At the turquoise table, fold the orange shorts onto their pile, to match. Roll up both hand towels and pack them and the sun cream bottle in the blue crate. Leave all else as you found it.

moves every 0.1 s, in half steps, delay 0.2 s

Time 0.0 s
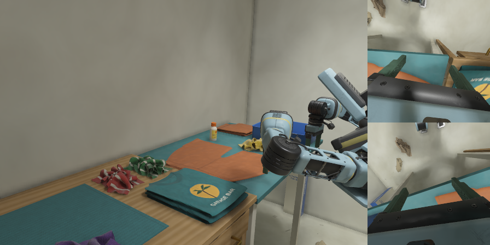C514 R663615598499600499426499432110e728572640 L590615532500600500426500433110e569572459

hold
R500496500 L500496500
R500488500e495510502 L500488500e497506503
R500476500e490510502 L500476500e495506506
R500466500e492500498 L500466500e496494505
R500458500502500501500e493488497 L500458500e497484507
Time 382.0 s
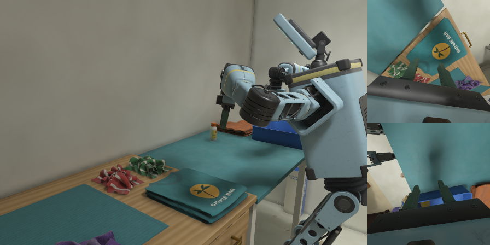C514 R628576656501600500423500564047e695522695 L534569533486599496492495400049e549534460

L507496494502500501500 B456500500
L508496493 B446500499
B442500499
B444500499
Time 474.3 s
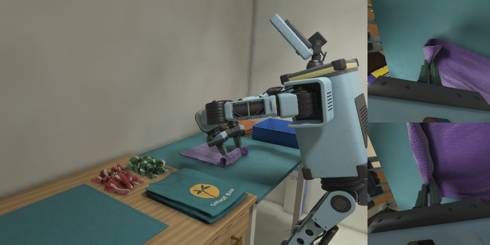C514 R579631641524586454432548556007e638557679 L555632611549586486432547556005e531558545

hold
hold
hold
R499500502
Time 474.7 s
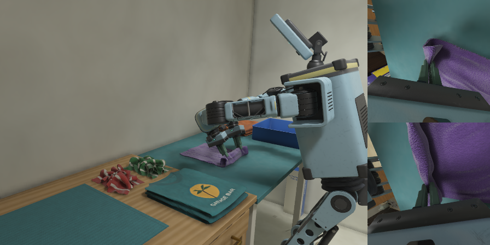C514 R579631640523586455432548556007e638557679 L555632611549586486432548556005e531558545

hold
hold
hold
hold
hold
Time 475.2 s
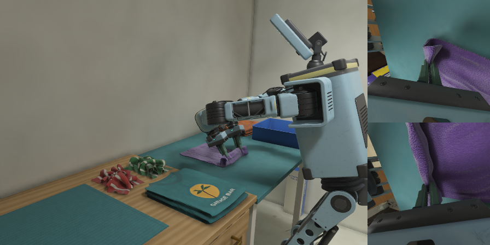C514 R579631641523586455432548556007e638557679 L555632611549586486432548556005e531558545

R492502507494500493500 L490502507493500492500
R485504513487500485500 L483504514487500485500
R481506513484500482500 L481506518484500482500
R483506512484500482500 L482506516486500483500
R483508512 L485508513492500488500
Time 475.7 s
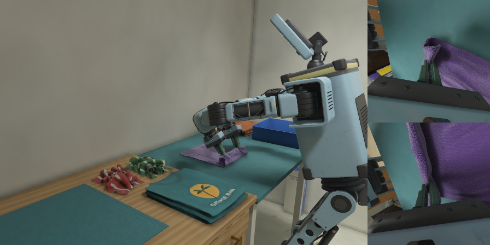C514 R577632642529581450436556553007e635559676 L553632612555582481436556553005e533560550

R486512511497500497500 L487510514
R486512511 L488512512
R489512510 L489514510
R493508506 L493508506
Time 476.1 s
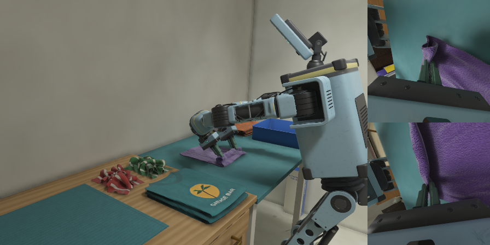C514 R574634645535576445440563549007e626564665 L549635616560576477440563550005e540564560

hold
L500500500
hold
hold
R497504503 L497504503
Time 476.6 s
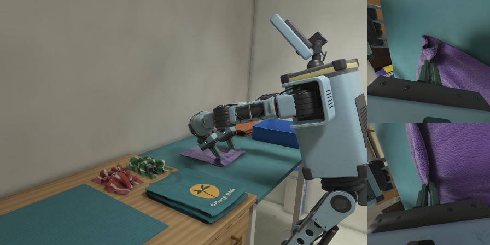C514 R573635646535576446440563550007e625565663 L548636616560577477440562550005e541565562

R496506505501500503500 L494506504499500502500
R494508504 L493508506501500503500
R493508506501500503500 L493508506
R497506503502500501500
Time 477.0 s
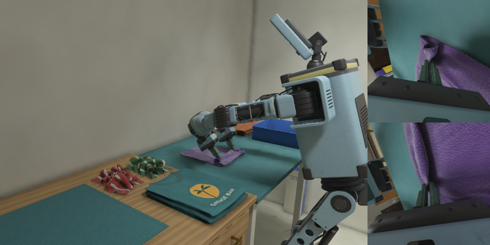C514 R572636647534577446439562550007e624565662 L548637617559577477439562550005e542565563

L499502502
hold
hold
R500500500500500500504 L500500500500500500510
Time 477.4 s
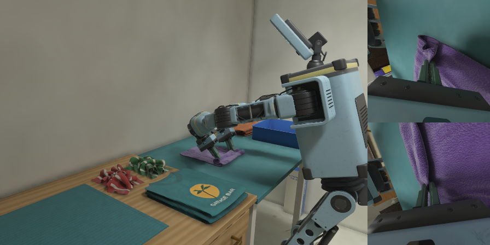C514 R571637647533578446439561550007e623566660 L547637617559577477439561550005e543566564

R497498501500500500515 L498498499500500500517
R497496501 L497496501
R497492503 L497492503502500501500
R492486507503500503500 L492486507503500503500
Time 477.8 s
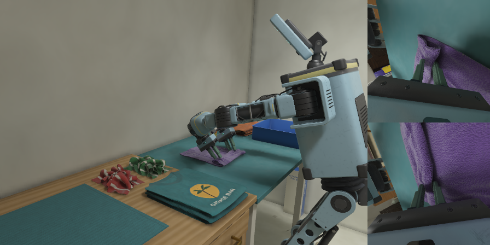C514 R571637647533578446439561550022e623566660 L547637618559577477439561550022e543566564

R486478511506500507504 L486478511506500507504e491476500
R483472514507500508500 L484472515507500510500e488470497
R485472513508500510505 L485472513507500510505e484472491
R492482507511500514500 L490482507511500514500
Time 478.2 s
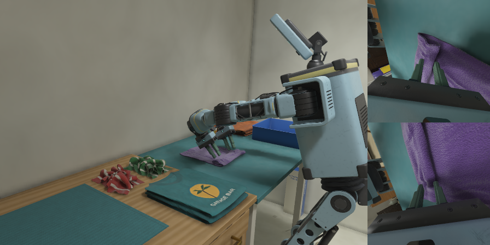C514 R568632650530581449437557552026e623562662 L544633620555581480436557552026e542561564

R498486504516500518504 L497486501516500518504
R504488495520500523500 L505486494520500523500
R511490490520500524505e549458556 L511488490520500524505
R515490487520500524500 L515490487520500524500
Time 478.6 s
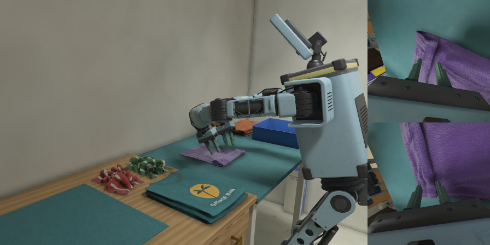C514 R568629650519589459430542558035e631555673 L543629620544589489430542558035e534555554

R517492488520500524504 L517492486520500524504
R517496486520500524500 L518498484520500524500
R517496486520500524500 L517496486521500525500
R516500485520500523500 L517500486520500523500e486474463
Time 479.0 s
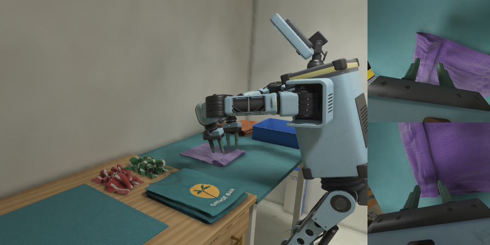C514 R571627648504596471425522562044e638549681 L546628618529596501424522562044e530550545

R515504487520500523503 L517502486520500523503
R517506488520500523500 L517508486518500524500
R517508488520500524500 L517510486518500524500
R517512486520500524500 L516512485519500522500
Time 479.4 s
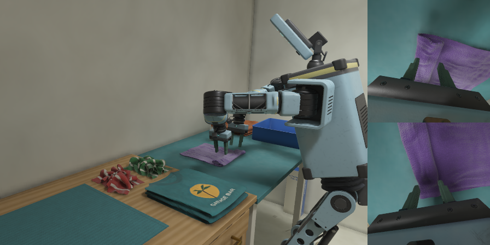C514 R574627645487598486423499564047e644543685 L550628615511598516423498563047e527545536

R517516486519500522503 L516514485519500522503
R517518486519500522500 L517518486520500524500
R517520486520500523500e502518501 L518520484520500524500
R512514488514500517500e498514499 L513512491513500515500
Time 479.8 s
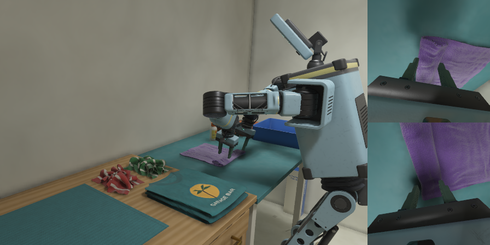C514 R578630642470595499425477562050e647541687 L553630612495595530425477562050e526545532

Re498506499 L503504497
L497500501501500503500
hold
hold
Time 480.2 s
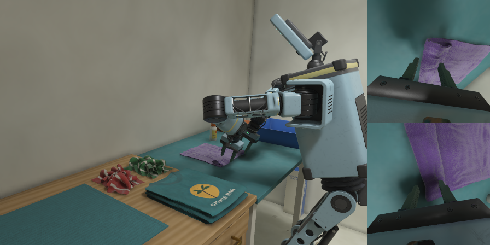C514 R580632640461592506428465560050e647544687 L556633610487592537427465559050e526549530

R497506503499500497500 L500508500497500497500
R496512505495500496497 L498514504496500494500
R496516505494500493500 L497516503496500494500
R496516505496500494500 L497514503495500496500
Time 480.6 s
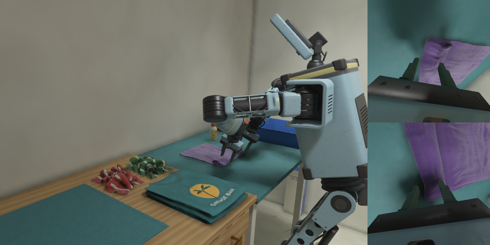C514 R580633640462592506427466560048e647544687 L556634610487592536427467560050e526550530

R497518501496500494500 L497516501494500495500e501498512
R501518498493500492500 L500518500494500493497e501498512
R500516500493500492500 L500516500495500491500
R499512502494500493493 L499512502495500491500
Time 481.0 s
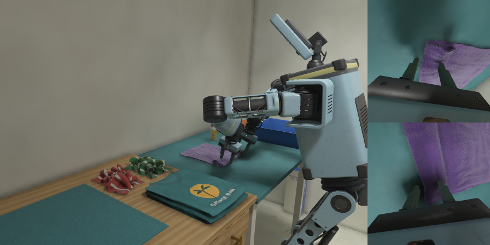C514 R579637641467594501426473562047e646546686 L555638611492594532426473561050e526550532

R497508503 L497508503497500497500
R496504505501500503490 L497504503499500502482
R496500505 L494502504502500505500
R496500505503500503492 L496500505503500503487
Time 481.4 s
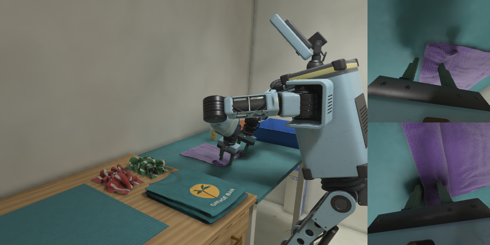C514 R578639641470595499425477562034e645547686 L554639611495595530425477562045e526550533

R493500506503500503500 L496500505503500503500
R496500505503500503492 L494500504503500503492
R496500505 L497500503
R497500503502500501492 L497498503502500501492
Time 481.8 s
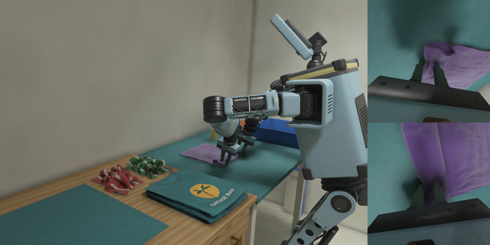C514 R577639642467594501426474561019e645547686 L553640612492594532426473561019e526551533

R497500503 L496498505500500500500
R497498503498500499494 L497500503499500497500
R497498503497500497494 L497500503497500497500
R497498503497500497500 L497498501
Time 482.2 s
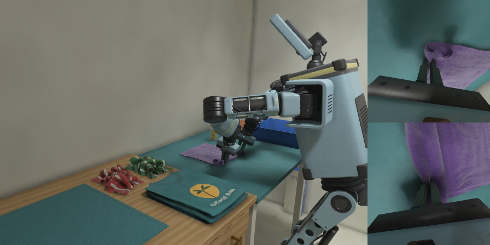C514 R577639643467594501426473561009e645547686 L553639613492594532426473561009e526551533

L499498502
L500500500498500499495
hold
hold
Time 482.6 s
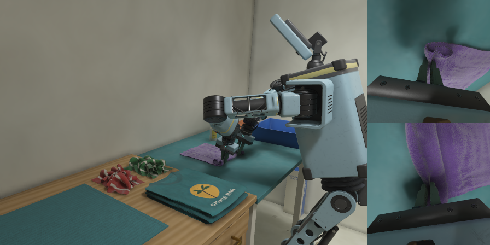C514 R576638643468595500425475562009e645547686 L552639613493595531425475561006e526550534

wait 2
R504492495494500493500 L505492498496500494500
R511486490489500486500e496478498 L510486492491500487500
R516484485487500485500 L515484487488500483500
R523488480487500485500 L522488481486500483500
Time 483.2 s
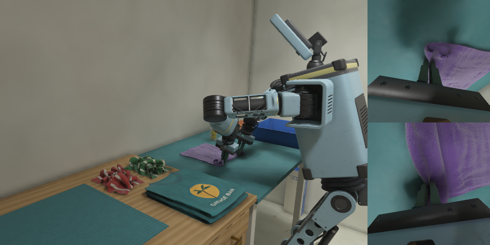C514 R577638643470595499425477562009e645546686 L553639613495595530425477562005e526550534

R536492470484500482500 L535492472484500482500
R546494462483498479500 L545494464483502479500
R550498459483498479500 L549498461483502479500e500498496
R543498463481500478500 L543498465481500478500e500498500
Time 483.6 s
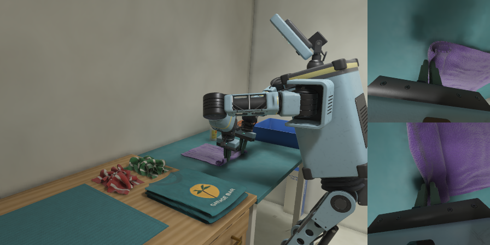C514 R582635638481598489423492564009e645543686 L557636609507598520423492563005e526547533

R525496479480500476500 L525496479480500477500
R509494495478500472500 L506494492477500474500
R495490502476500471500 L494490504476500471500
R490490507476500471500 L491490509476500471500
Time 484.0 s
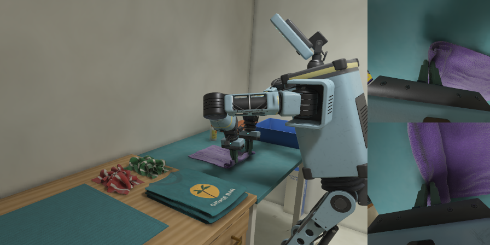C514 R590634632498597476423513563009e646545686 L566635602522597507424513563005e526548533

R490492508477500474500 L491492511478500472500
R487492509477500474500 L489492510478500472500
R487494509479500475500 L486494511479500473500
R484496510480500476500 L485496513480500476500
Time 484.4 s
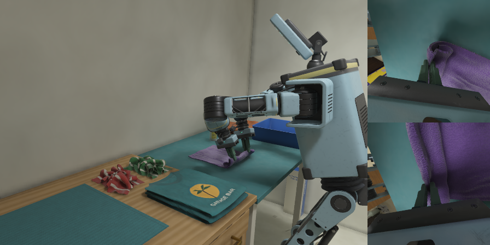C514 R589632633517590460429539558009e644550684 L564633603542590491429539558005e528552538

R485500513480500476500 L485500513480500476500e522522548
R483500514480500476500 L484500515480500476500
R484500515480500476500 L483500514480500477500
R483502512481500478500 L483502514481500478500
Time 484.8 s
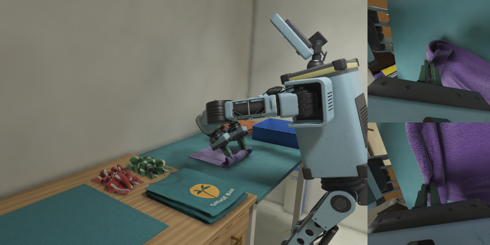C514 R586632635533578447438561550009e637557678 L561632606558578478439560551005e532557547

R483504512489500486500 L483506514487500485500
R483508514494500493500 L483508514493500492500
R484510517 L483510512
R485512513499500497500 L486512511498500499500
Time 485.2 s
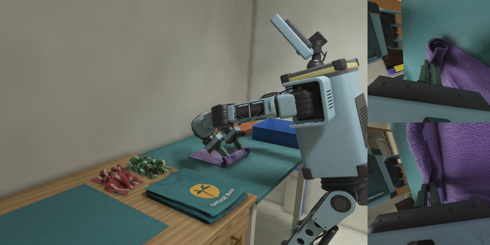C514 R582632638544565438449575542009e628565667 L558633609570565469449575542005e539564559

L490508507498500499500
R497502501500500500500
hold
R500500500500500500490
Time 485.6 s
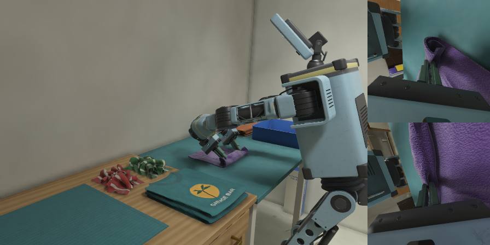C514 R579634640546563437451577541006e623568658 L555635611571563467451577541005e545567565

hold
hold
hold
hold
